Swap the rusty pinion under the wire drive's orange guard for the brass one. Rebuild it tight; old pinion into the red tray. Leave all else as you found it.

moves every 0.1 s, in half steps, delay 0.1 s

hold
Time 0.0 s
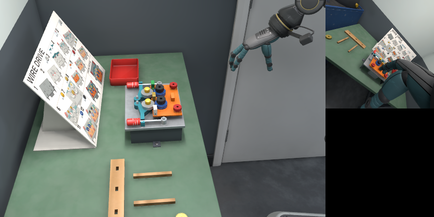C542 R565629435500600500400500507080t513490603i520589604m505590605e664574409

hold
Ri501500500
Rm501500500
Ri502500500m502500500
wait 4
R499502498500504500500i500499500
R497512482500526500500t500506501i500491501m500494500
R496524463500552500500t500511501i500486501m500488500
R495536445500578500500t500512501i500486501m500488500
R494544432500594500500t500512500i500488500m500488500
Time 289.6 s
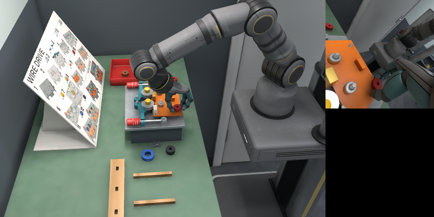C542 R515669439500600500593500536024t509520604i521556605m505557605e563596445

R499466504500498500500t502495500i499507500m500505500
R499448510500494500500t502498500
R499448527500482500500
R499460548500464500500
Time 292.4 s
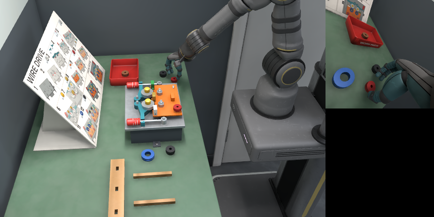C542 R515687506500600501443499582035t513515604i520564605m505563605e583584465

R500530500
R500520500
hold
hold
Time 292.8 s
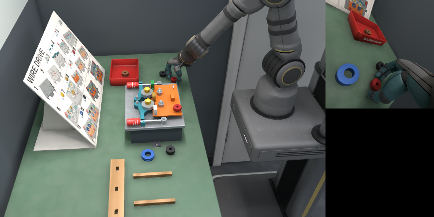C542 R515691506500600501443499582035t513515604i520564605m505563605e579585464

hold
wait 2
Rt500505500i500495500m500495500
hold
R498500501i500495500
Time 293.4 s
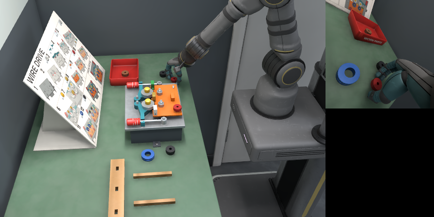C542 R515691506500600501443499582032t513517604i520562605m505561605e579585464

Rt500504500i500495500m500495500
Ri500495500m500495500
Rt500503500i500495500m500495500
Rt500499500i500495500m500499500
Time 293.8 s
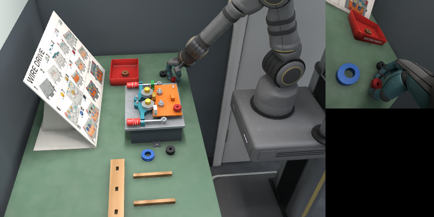C542 R515691506500600500443499582022t513521604i520556605m505556605e579585464

Ri500495500m500501500
R500496500t500504499i500498499m500498499
R500490500t501512497i500497498m500495498
R499476496500490500500
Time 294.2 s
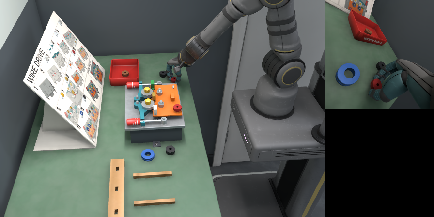C542 R515691506500600501443499582021t513520604i520553605m505555605e579585464

R500464492500480500500t501509498
R499464487500468500500t501510498i499495499m500495498
R500472485500460500500t501511498m499494498
R499480483500456500500i499494499
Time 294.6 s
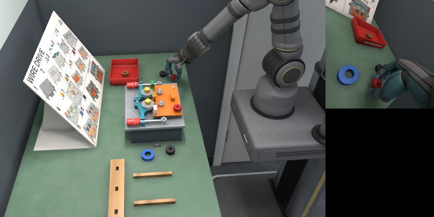C542 R515686505500600501434499575019t513522604i520553605m506554605e586583466

R497486482498454499500t501512497m499493498
R499488481498454499500t501513497i499493498m500493498
R499488481498454499500
R499488483500458500500
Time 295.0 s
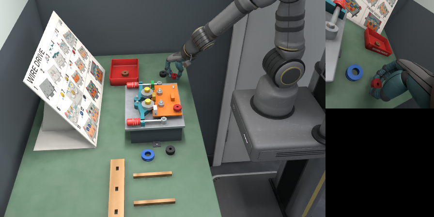C542 R515684502500600500418500557018t513522604i520553605m505554605e590583467

R497488487502462501500e521498514
R497488489500464500500e523502521
R497490487498464499500e535510532
R497488482496464499500e536508543
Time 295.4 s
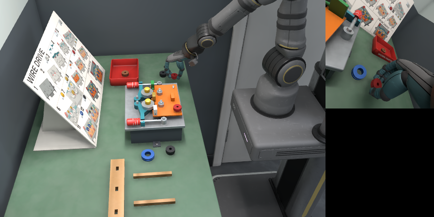C542 R515682500500600501409499541018t513522604i520553605m505554605e593582469

R497490482498464499500e529506545
R498492485498466499500e526506547
R498492485500466500500e526508547
R500492485500466500500
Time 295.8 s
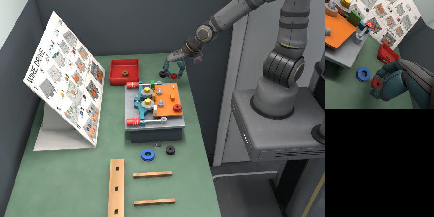C542 R514680498499600500403499523018t513522604i520553605m505554605e598583476

R498488479500450500500
R498476464500416500500
R497466451500382500500
R497460443500358500500t501514496i498493498m500493497
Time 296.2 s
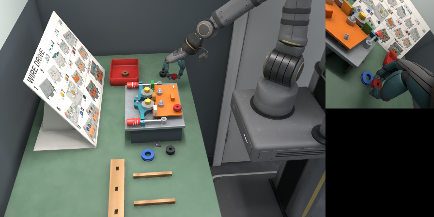C542 R514678493500600500400500492018t513522604i520553605m505554605e605588490

R496460439500346500500t502516495i498492497m500492496
R496460439500342500500t502517494m500491496
R497458437499340498500t502517495
R497458437499340498500
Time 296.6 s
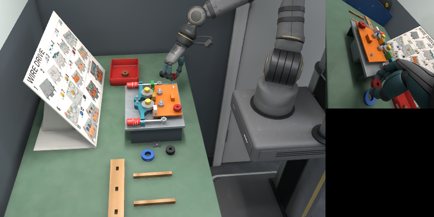C542 R513671484499600500436500423018t513522604i520553605m506553605e601603511

R497458437499340498500t501517495m499492497
R495458436500342500500e351552504
R496460439500346500500e353534476
R496468447500358500500e366524459
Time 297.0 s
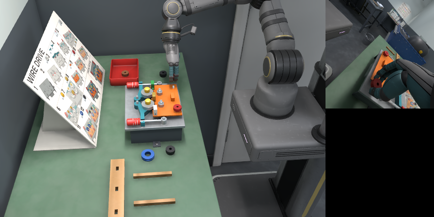C542 R513665474499600500516500401018t513522604i520553605m505553605e579612515

R497480460501368498500e382524453
R498498477501376498500e401526454
R499510487501396498500
R499516496501432498500
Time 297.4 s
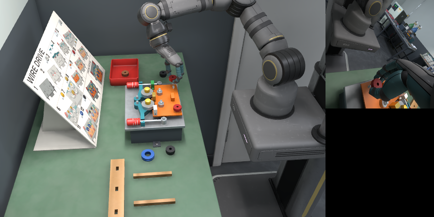C542 R513663468500600499577500436018t513522604i520553605m505553605e563616508

R499514498500464500500
hold
R500504500
hold
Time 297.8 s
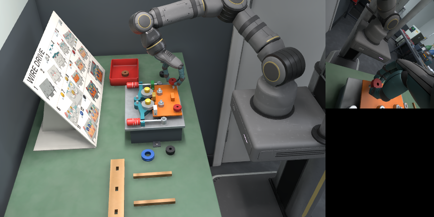C542 R513665468500600499589499454018t513522604i520553605m505553605e560617507

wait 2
R502500501
R504502501t500517495i499492498
R504506499
R504510501
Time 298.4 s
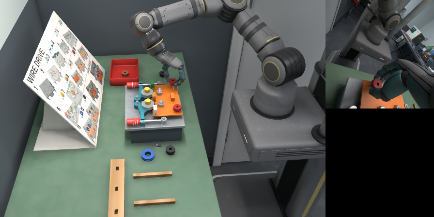C542 R513665468500600499589500454018t513522604i520553605m505553605e560617507

R502512501
R500514500
R500512500
hold
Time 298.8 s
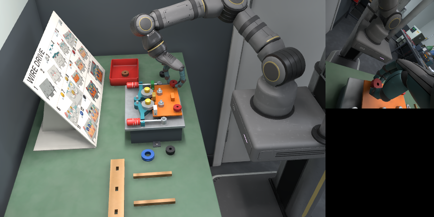C542 R513667468500600499589500454018t512522604i520553605m505553605e560618508

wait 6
R502500499
hold
hold
hold
R501500498500550500500
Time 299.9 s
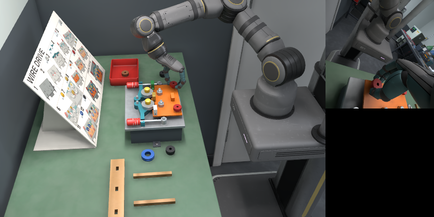C542 R513668468500600499589500454018t512522604i520552605m505553605e560618508

R501500498500598500500t501520494i498492497m500492497
R501500498500640500500t502521493i498491497
R501500498500658500500m500491497
R499500498498664499500
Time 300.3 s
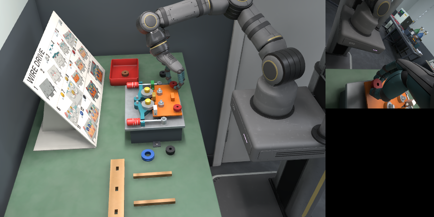C542 R514668468499600500558501418018t512522604i519552605m505553605e572614513

R499500498498668499500e644422488
R499500498496668499500
R498500499498668499500
R496500499498668501500
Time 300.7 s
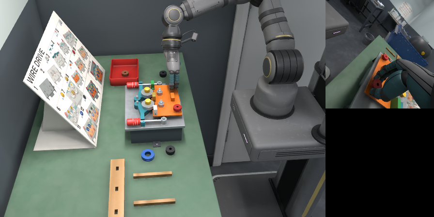C542 R513668467500600501473501404018t511522604i519552605m505553605e594601509

R498500499498666501500
R498502501498650501500e566416338
R498506501498632499500e540440349
R498506501498618499500e520460370
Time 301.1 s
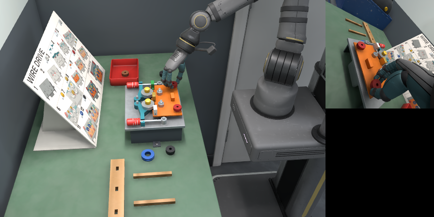C542 R513667467499600501410500457018t511522604i520552605m505554606e607587486

R499506502498610499500
R500506500498606499500t504520494m500489495
R500506500498606499500
R499506502498618499500
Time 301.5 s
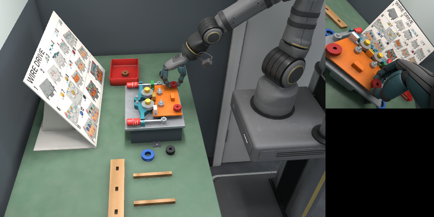C542 R513667467500600500401500514018t512523604i520553605m505554606e607583469

R499504502500638500500
R497504503501654502500
R499504502503664503500
R499502502503666503500
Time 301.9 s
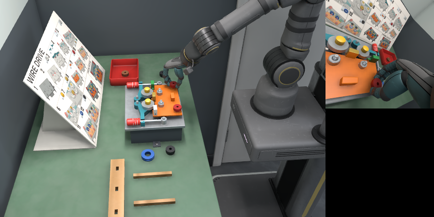C542 R513668468501600499435502576018t513523604i520553605m506554605e596582462

R501504502504668501500
R502504501502668499500e366534481
R502504501501668498500
R502504501501668496500
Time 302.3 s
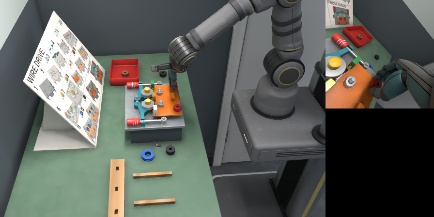C542 R513668468499600499518501598018t513522604i520552605m506553605e576586460

R502504499501666496500
R502502499501632496500
R502502499501584496500
hold
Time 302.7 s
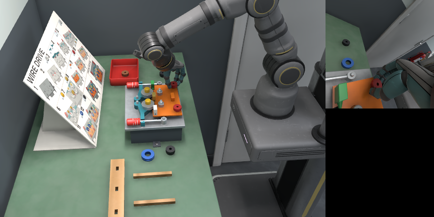C542 R513668468499600501583500555018t513522604i520552605m506553605e564592460

hold
R500502500498506499500
hold
hold
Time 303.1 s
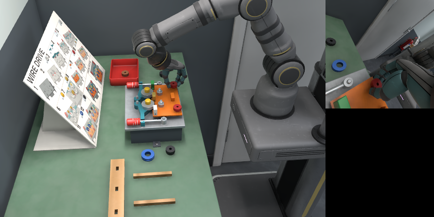C542 R513668468500600501589499545018t513522604i520552605m506553605e563593460

R499500502500500500500
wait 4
R500502500t501511497i499495498m500495498
R500502500498492499500t501500500i500500501m500499500
R501502498498450499500t500499500i500501500m500501500
